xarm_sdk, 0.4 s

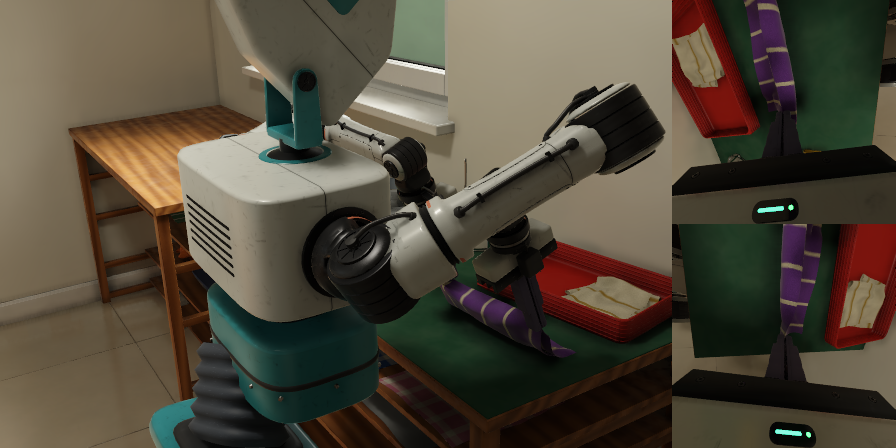R 441 -92 88, 36 1 -93, 93 0 36, 2. L 440 144 89, 36 0 -93, -93 0 -36, 1. Base. Camera -364 -935 702, 44 83 -35, 87 -48 -5
right.set_servo_cartesian([440.8, -92.0, 88.0, 159.1, -0.3, 90.3])
right.set_gripper_position(12)
left.set_servo_cartesian([439.6, 143.7, 88.7, -158.8, -0.2, -90.0])
left.set_gripper_position(7)
base.move(0.0, 0.0, 0.0)

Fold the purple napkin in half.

right.set_servo_cartesian([413.9, -92.4, 68.1, 152.6, -0.1, 90.4])
right.set_gripper_position(5)
left.set_servo_cartesian([412.8, 143.7, 69.1, -152.7, 0.1, -90.0])
left.set_gripper_position(2)
base.move(-0.1, -0.1, 0.0)
